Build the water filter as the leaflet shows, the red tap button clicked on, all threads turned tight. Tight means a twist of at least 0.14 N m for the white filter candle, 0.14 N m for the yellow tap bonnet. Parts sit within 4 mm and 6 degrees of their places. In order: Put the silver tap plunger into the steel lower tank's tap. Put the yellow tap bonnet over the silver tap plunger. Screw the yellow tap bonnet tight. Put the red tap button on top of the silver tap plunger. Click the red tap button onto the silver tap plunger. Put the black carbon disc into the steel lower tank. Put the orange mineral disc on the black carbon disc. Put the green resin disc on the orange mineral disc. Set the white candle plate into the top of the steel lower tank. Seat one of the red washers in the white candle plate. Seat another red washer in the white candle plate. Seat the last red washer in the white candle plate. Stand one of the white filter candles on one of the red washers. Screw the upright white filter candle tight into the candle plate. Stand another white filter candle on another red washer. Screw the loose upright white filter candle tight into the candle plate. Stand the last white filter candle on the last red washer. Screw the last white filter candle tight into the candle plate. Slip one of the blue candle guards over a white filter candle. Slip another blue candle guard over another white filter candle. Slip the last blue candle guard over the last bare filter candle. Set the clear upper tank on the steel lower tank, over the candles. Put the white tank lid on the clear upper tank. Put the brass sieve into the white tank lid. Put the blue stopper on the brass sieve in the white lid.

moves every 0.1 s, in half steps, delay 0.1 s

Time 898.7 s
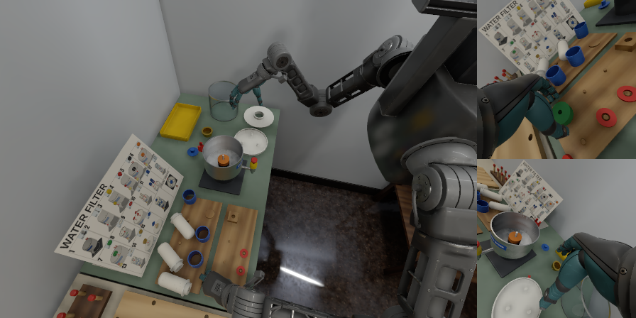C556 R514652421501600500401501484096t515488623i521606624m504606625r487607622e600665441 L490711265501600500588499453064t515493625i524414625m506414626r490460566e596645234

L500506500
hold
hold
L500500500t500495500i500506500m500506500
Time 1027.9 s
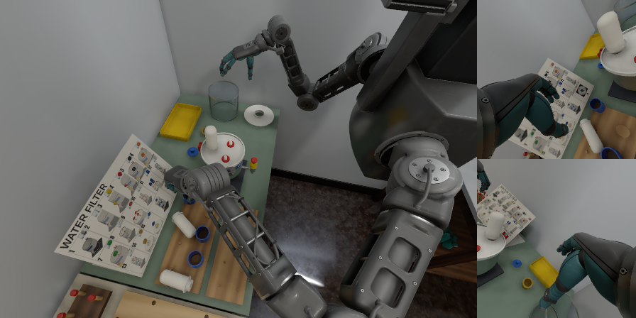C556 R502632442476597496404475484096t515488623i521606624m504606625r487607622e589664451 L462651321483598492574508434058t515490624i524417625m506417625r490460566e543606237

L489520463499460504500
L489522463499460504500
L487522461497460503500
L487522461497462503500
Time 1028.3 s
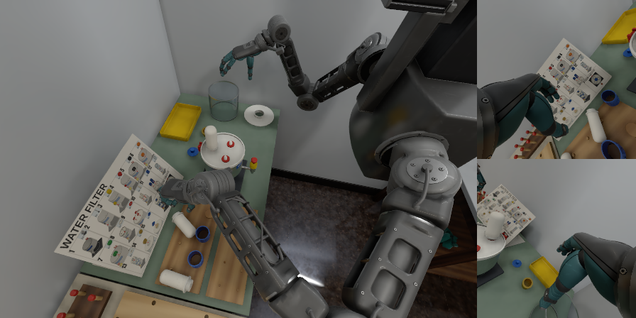C556 R502632442476597496404475484096t515488623i521606624m504606625r487607622e589664451 L460656312483598486590509457058t515490624i524417625m506417625r490460566e545608236

L489522463496462505500
L489522463496460505500
L489524463497460503500
L489524463497460503500
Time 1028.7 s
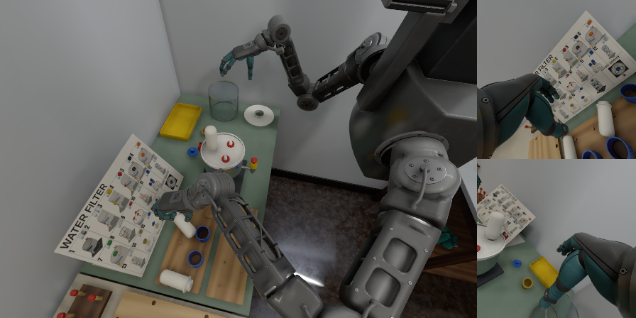C556 R503632442476597496404475484096t515488623i521606624m504606625r487607622e589664451 L458660304486597480598511484058t515490624i524417625m506417625r490460566e544610237

L489524463497462503500e485508516
L487526461496462500500
L487526461496462500500
L489526463495460502500
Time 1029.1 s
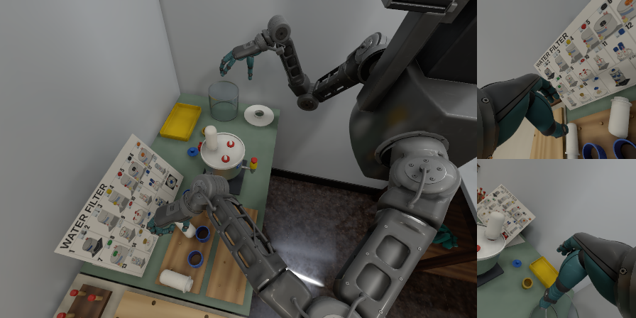C556 R502632442476597496404475484096t515488623i521606624m504606625r487607622e589664451 L455666295492596473598512514058t515490624i524417625m506417625r490460566e541613240

L489528463495460502500
L487528463496460500500
L487528461496462500500
L487528463496462500500
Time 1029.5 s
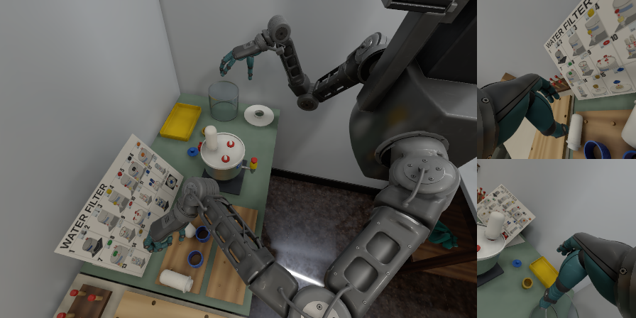C556 R502632442476597496404475484096t515488623i521606624m504606625r487607622e589664451 L453672287499595469590514541058t515490624i524417625m506417625r490460566e537617245

L489532461496460500500
L489534463496460500500
L487534463496462500500e479512532
L487534463496462500500
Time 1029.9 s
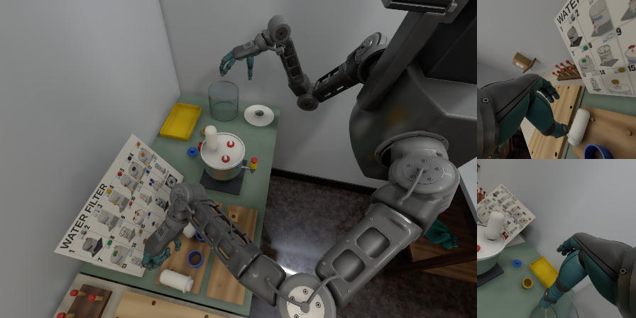C556 R503632442476597496404475484096t515488623i521606624m504606625r487607622e589664451 L450679279508594467575516564058t515490624i524417625m506417625r490460566e534621252

L487536461496460499500
L489542463496460499500
L490544466496462499500
L489544468496462499500
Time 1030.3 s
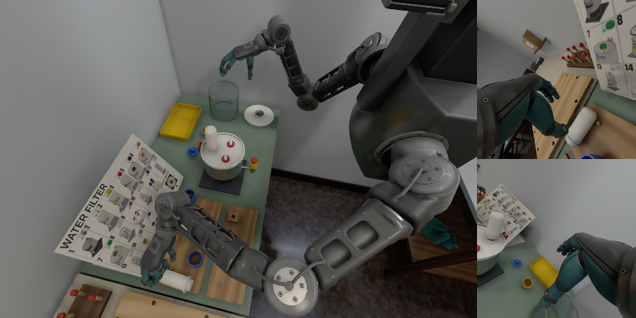C556 R502632442476597496404475484096t515488623i521606624m504606625r487607622e589664451 L448685272517593468557517580058t515490624i524417625m506417625r490460566e530623258

L489544472496464499500
L493542480496470499500
L496534488498478499500
L498524493498484499500
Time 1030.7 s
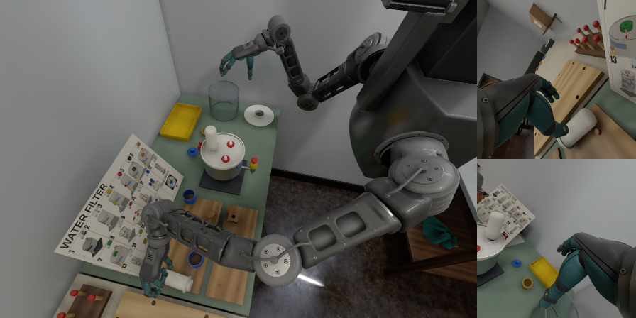C556 R502632442476597496404475484096t515488623i521606624m504606625r487607622e589664451 L447695267526592472535518592058t515490624i524417625m506417625r490460566e525628272

L500512496
hold
hold
L502506507502498501500
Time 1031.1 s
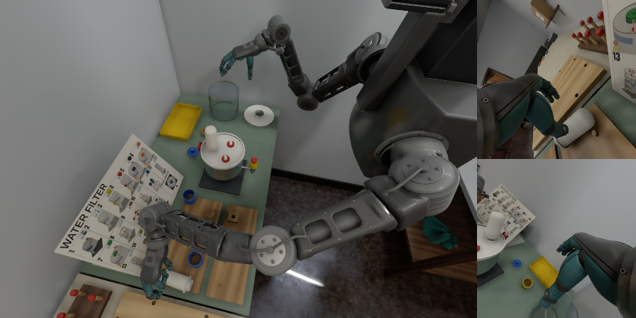C556 R502632442476597496404475484096t515488623i521606624m504606625r487607622e589664451 L447696267527592472532519593058t515490624i524417625m506417625r490460566e524628275

L503510514
L504512517502498501500
L506512513502498501500
L503526508
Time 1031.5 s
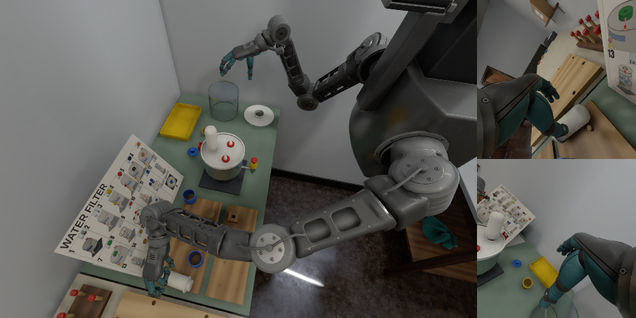C556 R502632442476597496404475484096t515488623i521606624m504606625r487607622e589664451 L448699269527593474530517594058t515490624i524416625m506417625r490460566e524629276

L500542504502498501500
L501552503
L501550503500500500500
L500536500
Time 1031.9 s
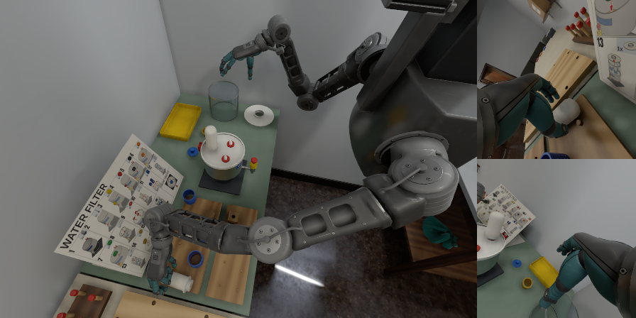C556 R502632442476597496404475484096t515488623i521606624m504606625r487607622e589664451 L448708270527593475529517594058t515490624i524416625m506417625r490460566e524632283

L498520499
hold
L500502500
hold
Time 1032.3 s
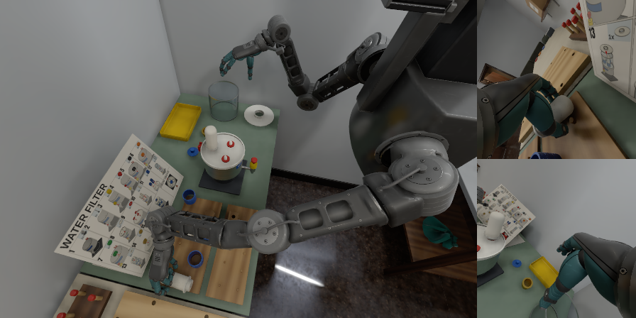C556 R502632442476597496404475484096t515488623i521606624m504606625r487607622e589664451 L448711270527593475530517594058t515490624i524416625m506417625r490460566e524633286

Lt500487500i500512500m500511500
hold
Lt500488500i500512500m500511500
Lt500499500i499500500m500499500
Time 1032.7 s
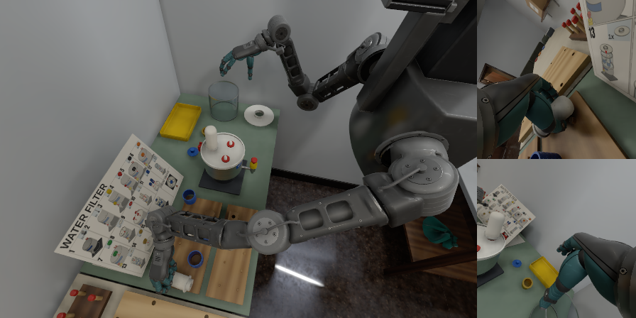C556 R502632442476597496404475484096t515488623i521606624m504606625r487607622e589664451 L448711270527593475530517594040t515481625i524426626m506426625r490460566e524633286

Lt501492498i499502499m500502499r500500498
Lt501484496i499505498m500505498r500500497
Lt501483496i499508498m500508498
Lt501483497i499511499m500510498r500500497
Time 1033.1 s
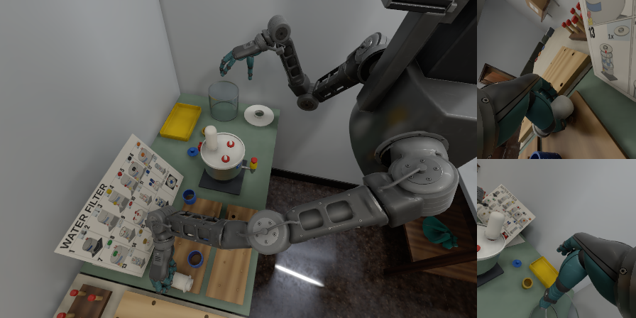C556 R502632442476597496404475484096t515488623i521606624m504606625r487607622e589664451 L448711270527593475530517594039t515479624i523425625m506425625r490460563e524633286

Lr500500497
hold
Lt501482496m499508498r500499497
L499486502
L499464502501502503500
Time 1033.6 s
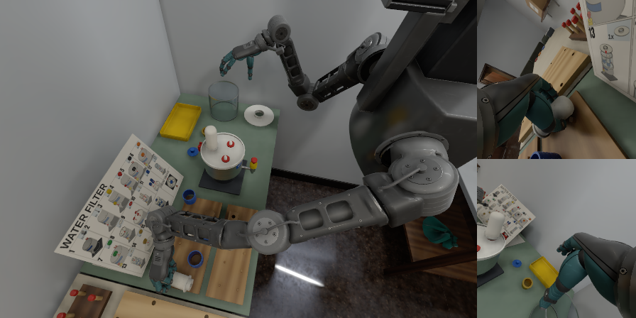C556 R502632442476597496404475484096t515488623i521606624m504606625r487607622e589664451 L448711270527593475530517594038t515480624i523427626m506426625r490459560e524633285

L503442508503506508500i500509498r500499497e512482419
L511426517506510513500e519476402
L517418528509512516500
L524410542510514519500r500499499
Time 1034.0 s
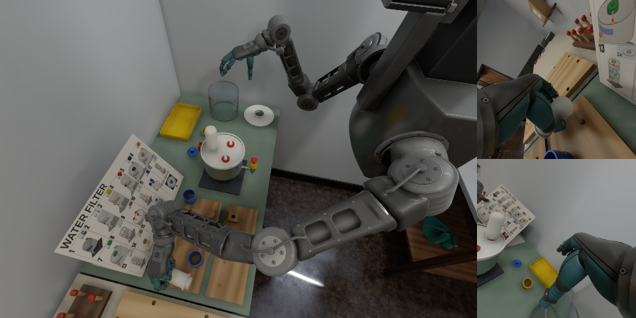C556 R502632442476597496404475484096t515488623i521606624m504606625r487607622e589664451 L449698273519595476533516593038t515480624i524427625m506426625r490458557e528629268

L529406552511516521500
L532406560515518523500
L533408564515518523500
L534410567517520524500e519476456
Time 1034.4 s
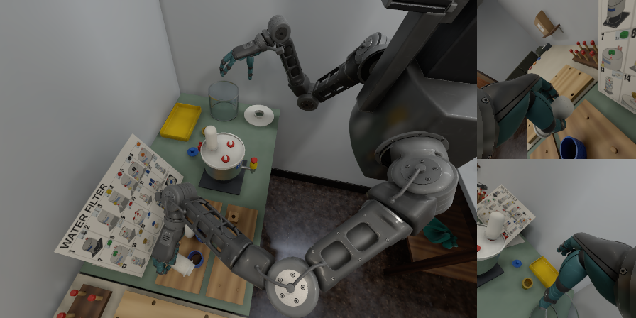C556 R502632442476597496404475484096t515488623i521606624m504606625r487607622e589664451 L455680284502599484542514590038t515480624i524427625m506426625r490457556e534625254

L535412570517520524500e516474463
L535416570518520524500
L536420572518520524500
L538422573521522523500
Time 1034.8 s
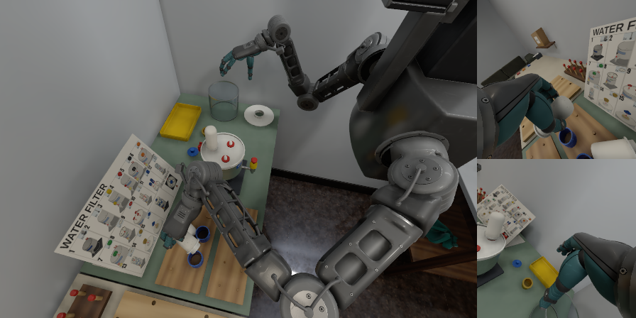C556 R502632442476597496404475484096t515488623i521606624m504606625r487607622e589664451 L461662299482598497552512584038t515480624i524427625m506426625r490457556e537621248

L538422573521522523500
L538424573522522521500
L537428575522522521500e500490496
L538430577524522520500e496490499
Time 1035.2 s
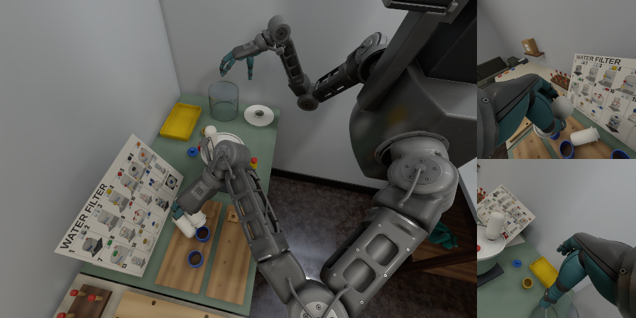C556 R503632442476597496404475484096t515488623i521606624m504606625r487607622e589664451 L469646315467593515563510577038t515480624i524427625m506426625r490457556e538619246

L538432579526522521500e494494504
L539436582527522519500e492502510
L540438584525522518500e487504516
L540442584525522518500e485508522
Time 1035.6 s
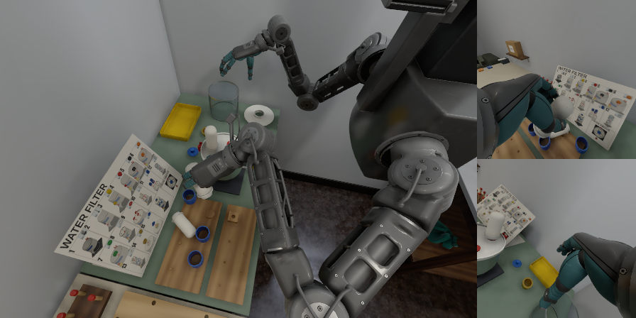C556 R503632442476597496404475484096t515488623i521606624m504606625r487607622e589664451 L476632332459583537573506568038t515480624i524427625m506426625r490457556e536619247

L541446587528522517500e483512528
L542454590528520515500e479516531
L543462592526520515500
L542472596526520515500
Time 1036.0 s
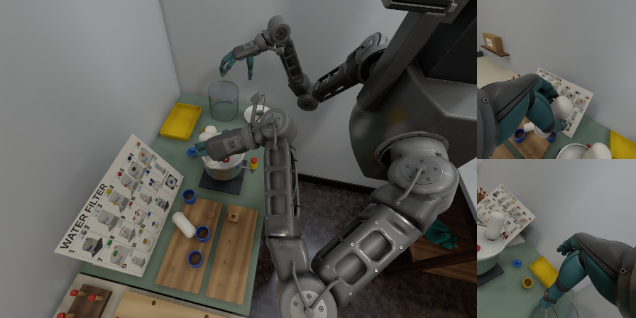C556 R503632442476597496404475484096t515488623i521606624m504606625r487607622e589664451 L485621351456569558582504557038t515480624i524427625m506426625r490457556e532622254

L543488598527520513500
L544510597527520513500e493540545
L540536591526520510500e506546534
L531568574526520510500e526554510
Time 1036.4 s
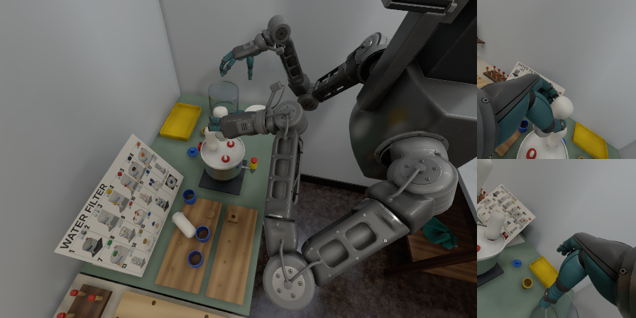C556 R502632442476597496404475484096t515488623i521606624m504606625r487607622e589664451 L494620372460552575589502546038t514480624i524427625m506426625r490457556e530630264

L523590556525518508500e540556492
L514596531523516507500e549546474
L507588516519514505500e548536470
L502574505513510505500e539524472
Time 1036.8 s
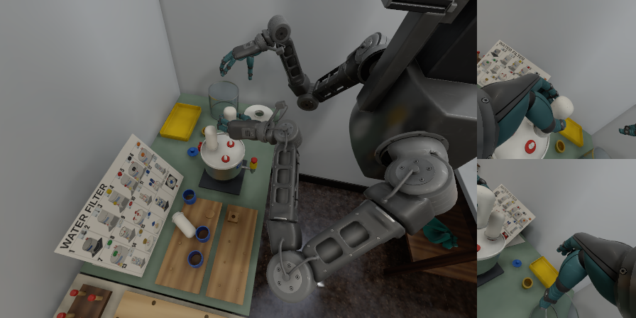C556 R503632442476597496404475484096t515488623i521606624m504606625r487607622e589664451 L499636383468536587594500535038t514480624i524427625m506426625r490457556e539640261

L499554502509508504500
L498528499t503482496i498509498
hold
hold
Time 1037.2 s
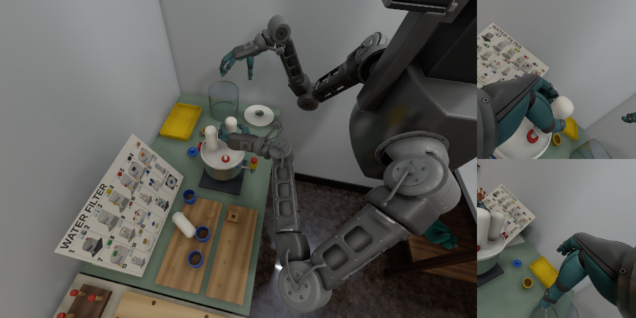C556 R503632442476597496404475484096t515488623i521606624m504606625r487607622e589664451 L499645384471530591595500530038t515480624i523427625m506426625r490457556e543642259

hold
hold
L500500500
L499502502499500497500
L500504504495500496500
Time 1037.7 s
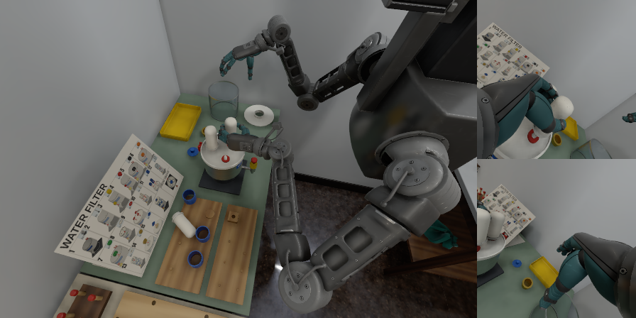C556 R503632442476597496404475484096t515488623i521606624m504606625r487607622e589664451 L499646384471531591595500530038t515480624i523426625m506426625r490457556e543642259

L502508505495500496500
L501514503
L500518500
L500516500
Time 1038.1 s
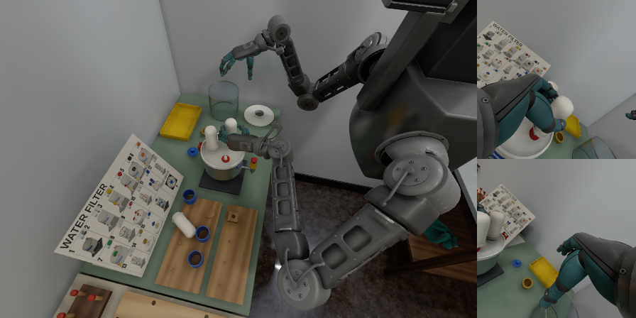C556 R502632442476597496404475484096t515488623i521606624m504606625r487607622e589664451 L499648384472533590595499530038t515480624i523426625m506426625r490457556e542643260

L502512501
L502512501
L500510500
hold
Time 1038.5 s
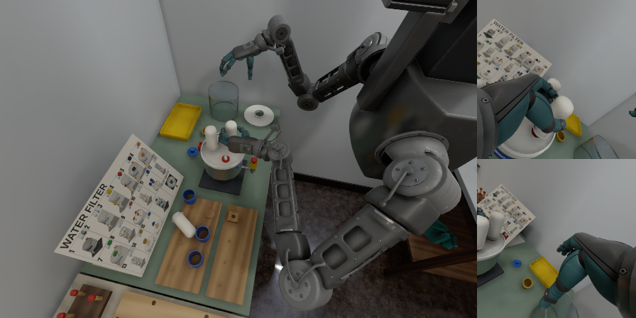C556 R502632442476597496404475484096t515488623i521606624m504606625r487607622e589664451 L499651384472533590595499530038t515479624i523426625m506426625r490457556e544644259

hold
Lt500491499i500505500m500504499
Lt499500500i499500500m500500501
Lt500502500i500498500m500498500
Lt500504500i500496500m500496500
Lt500506500i500494500m500494500r500501502
Li500496500m500496500r500501505
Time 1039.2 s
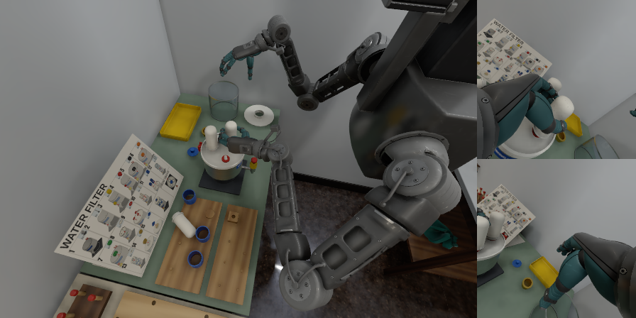C556 R503632442476597496404475484096t515488623i521606624m504606625r487607622e589664451 L499651384472533590595499530047t515484624i523422626m506422625r490457556e544644259

L500500500t500503500i501498500r500501505
Lr500501506
Lr500501505
Lr500501504
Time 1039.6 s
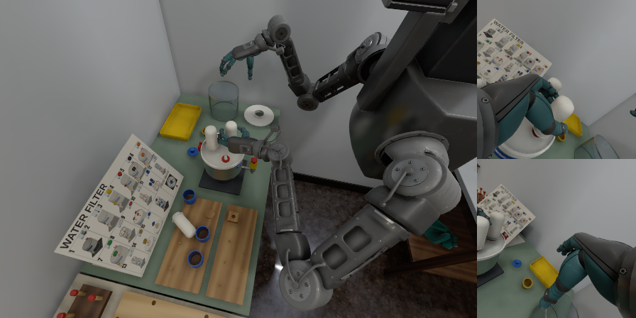C556 R502632442476597496404475484096t515488623i521606624m504606625r487607622e589664451 L499651384472533590595499530052t515487624i524420626m506420625r490459563e544644259

hold
hold
L500474500
L500450500e480482501
L500444500e478478502
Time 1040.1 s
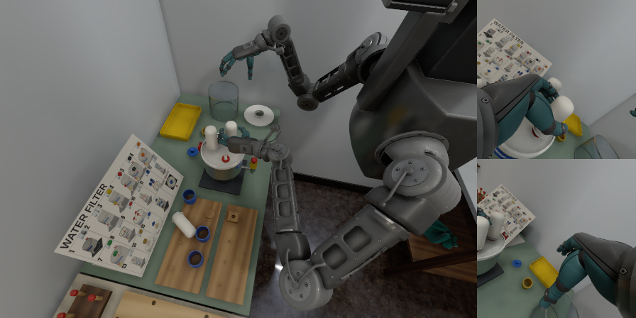C556 R503632442476597496404475484096t515488623i521606624m504606625r487607622e589664451 L499648384472533590595499530052t515487624i524420626m506420625r490460566e542642260

L498456499
L500474500
hold
hold
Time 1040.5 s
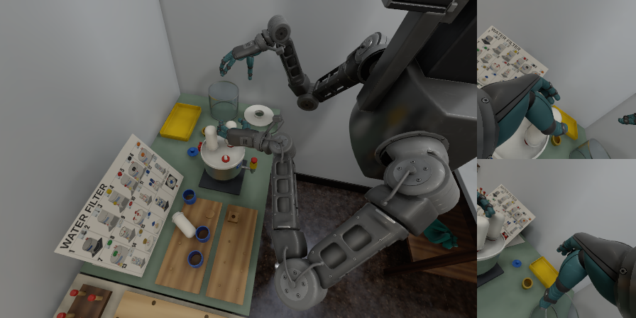C556 R502632442476597496404475484096t515488623i521606624m504606625r487607622e589664451 L499640384472533590595499530052t515487624i524420626m506420625r490460566e540640260

hold
R500496500 L500498500
R500488500e500488500 L500488500e498486499
R500474500e500474500 L500474500e498472499
R500458500e500460500 L500460500e500460500
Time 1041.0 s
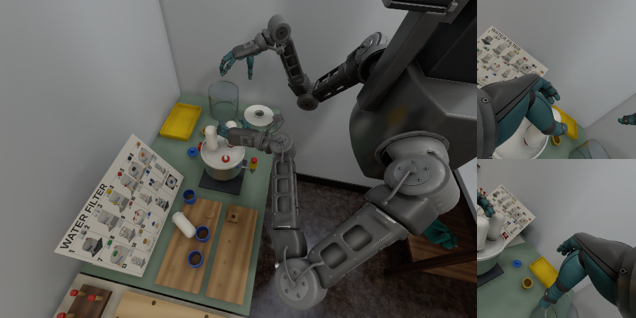C556 R503630442476597496404475484096t515488623i521606624m504606625r487607622e589661451 L499638384472533590595499530052t515487624i524420626m506420625r490460566e540638260

R500448500e495452502 L500450500e499456502
R500446500e492450503 L500444500e497452501
R500452500e496454500 L500450500e497454501
R500456500e500456500 L500456500e500456500
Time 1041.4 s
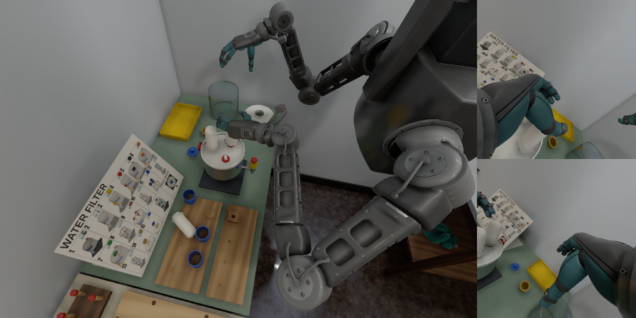C556 R503620442476597496404475484096t515488623i521606624m504606625r487607622e587651451 L499628384472533590595499530052t515487624i524420626m506420625r490460566e539628260

R500456500e500456500 L502456501e500456500
R500456500e500456500 L500456500e500456500
R500456500e500456500 L500456500e500456500
R500458500e503458499 L500460500e502458501
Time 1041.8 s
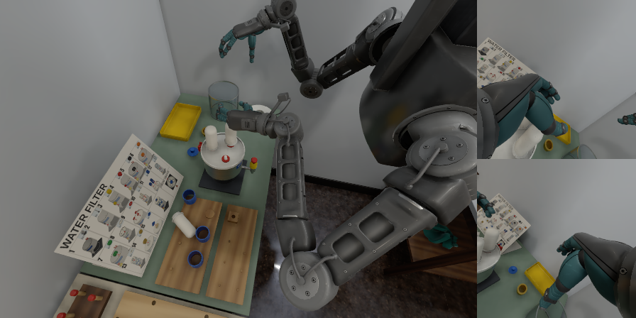C556 R503612442476597496404475484096t515488623i521606624m504606625r487607622e587645451 L499620384472533590595499530052t515487624i524420626m506420625r490460566e539621260

R500458500e500456500 L500458500e500456500
R500460500e502458501 L500458500e500458500
R500460500e500458500 L500458500e500458500
R500462500e503460497 L500464500e502460501
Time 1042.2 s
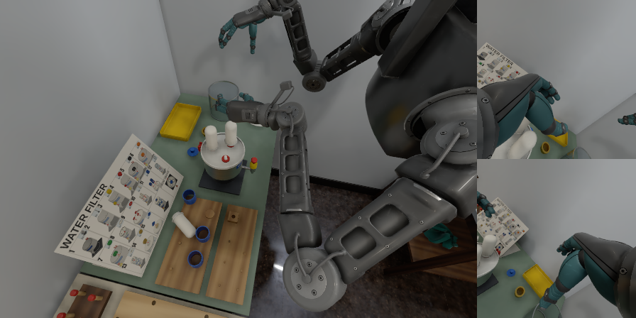C556 R503603442476597496404475484096t515488623i521606624m504606625r487607622e587636451 L499611384472533590595499530052t515487624i524420626m506420625r490460566e539612260

R500472500e510464495 L500472500e504462500
R500486500 L500486500e503478499
hold
R500500500
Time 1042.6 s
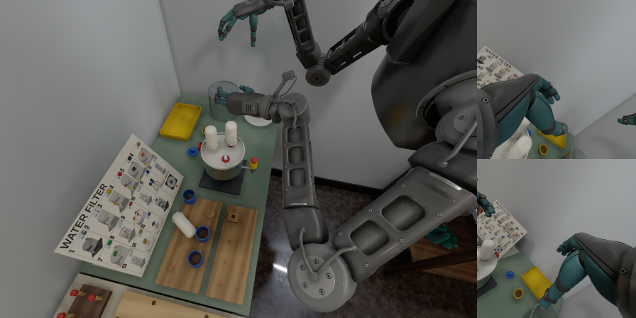C556 R503597442476597496404475484096t515488623i521606624m504606625r487607622e589629451 L499605384472533590595499530052t515487624i524420626m506420625r490460566e540605260

hold
hold
L500504500493504497500t500503500i500497500m500497500
L499512502483508495500
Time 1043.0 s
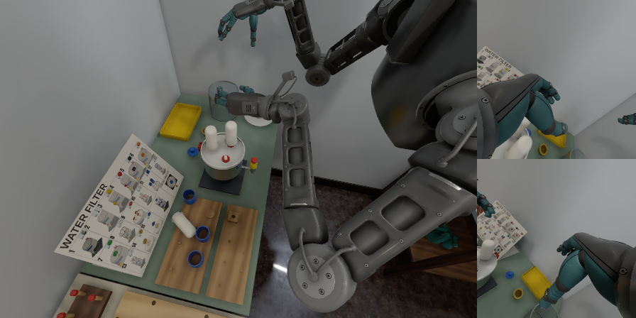C556 R502597442476597496404475484096t515488623i521606624m504606625r487607622e589629451 L499605384472533590595499530052t515487624i524420626m506420625r490460566e540605260

L497520501472512494500t500502500i500497500
L497524503469514492500
L497526503466516493500
L499526504464516492500e470464510
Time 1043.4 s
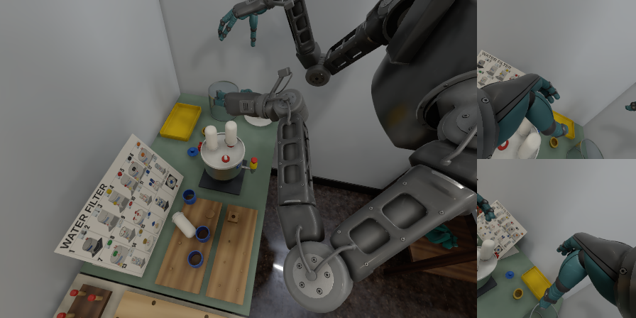C556 R502597442476597496404475484096t515488623i521606624m504606625r487607622e589629451 L499610385482551584598499522058t515490624i524417626m506417625r490460566e535600260

L499524504464516492500e469464514
L499522504465516495500e471468519
L499524504465516497500e474474522
L498524506465516497500e473474526
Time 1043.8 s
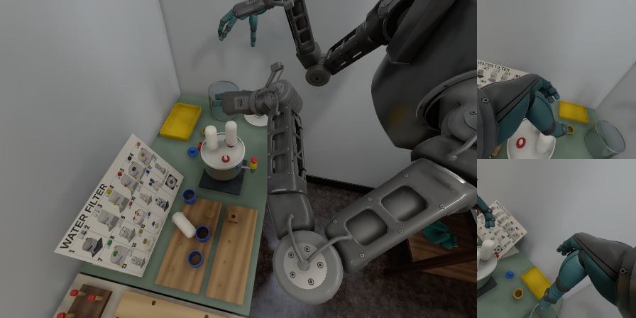C556 R502597442476597496404475484096t515488623i521606624m504606625r487607622e589629451 L499616385492569572599499512058t515490624i524417626m506417625r490460566e531595263

L498524506465514497500
L500524506464514499500
L500524506463516501500
L500526506465516501500
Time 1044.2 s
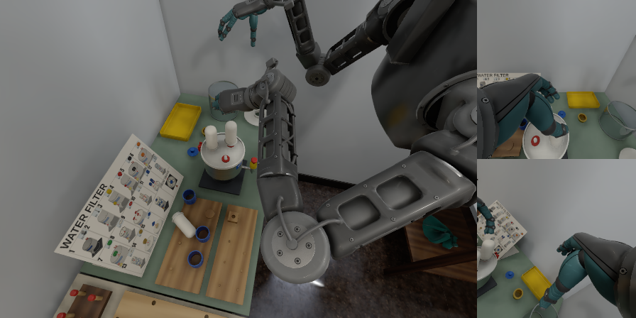C556 R502597442476597496404475484096t515488623i521606624m504606625r487607622e589629451 L499622385501587550600499500058t515490624i524417626m506417625r490460566e524589271

L500526506465516501500
L500526506464514503500
L500528506464514503500e481480544
L502528507466516504500e482480540
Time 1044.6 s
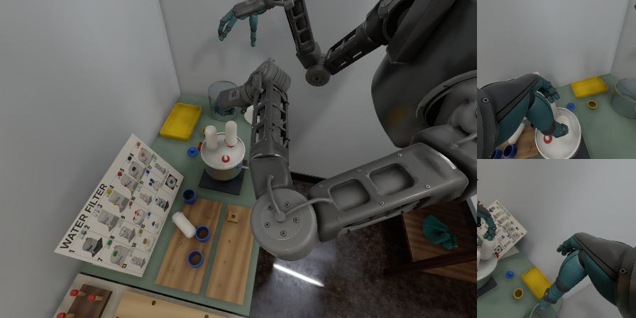C556 R502597442476597496404475484096t515488623i521606624m504606625r487607622e589629451 L499628385503597526599500489058t515490624i524417626m506417625r490460566e520586279

L502528505470514505500e487486540
L502526505474512505500
L500520504479508505500
L499514502486506503500
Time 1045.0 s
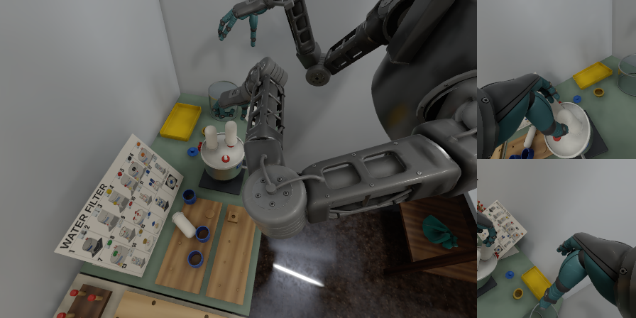C556 R503597442476597496404475484096t515488623i521606624m504606625r487607622e589629451 L499634386501600505598500479058t515490624i524417626m506417625r490460566e518584287

L502508501493504502500
hold
L500500500
hold
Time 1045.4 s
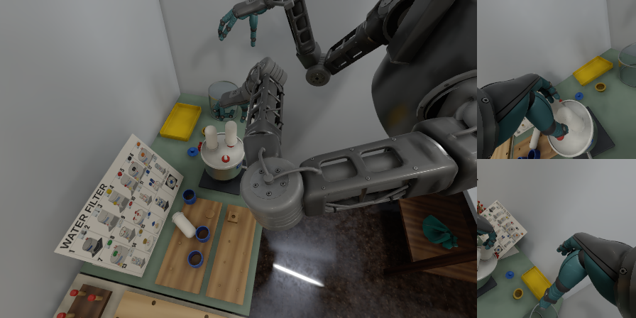C556 R502597442476597496404475484096t515488623i521606624m504606625r487607622e589629451 L499636385500600501597500477058t515490624i524417626m506417625r490460566e517584288

hold
L498508499
L496520499498498499500
L498538499
L500548500
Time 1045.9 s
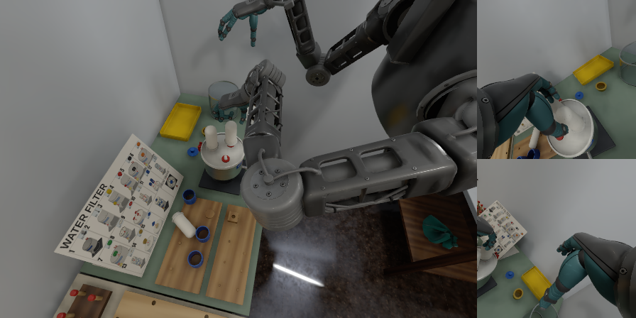C556 R502597442476597496404475484096t515488623i521606624m504606625r487607622e589629451 L499639385501600500598499478058t515490624i524417626m506417625r490460566e518585288

L502540501
L500522500
hold
L500502500
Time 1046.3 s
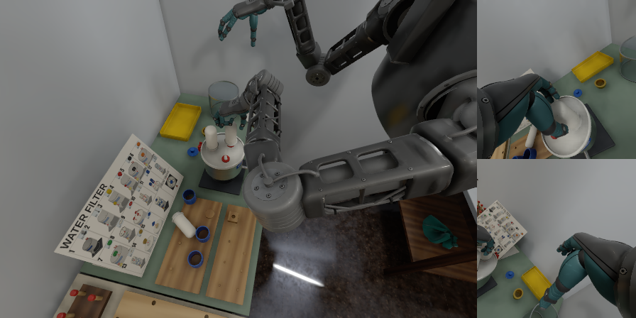C556 R502597442476597496404475484096t515488623i521606624m504606625r487607622e589629451 L499645385501600500598499478058t515490624i524417626m506417625r490460566e519588288

Lt500494500i500506500m500506500
Lt500488500i500512500m500512500
Lt500488500i500512500m500512500
Lt500497500i500501500m500501500
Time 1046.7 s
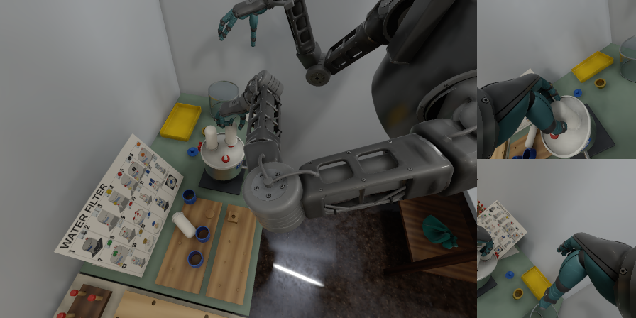C556 R502597442476597496404475484096t515488623i521606624m504606625r487607622e589629451 L499645385501600500598499478039t515480625i524426626m506426626r490460566e519588288

Lt500498499i499500499m500500499
Lt501492498i499503499m500503498r500500497
Lt501489498i499506499m500506498
Lr500500497
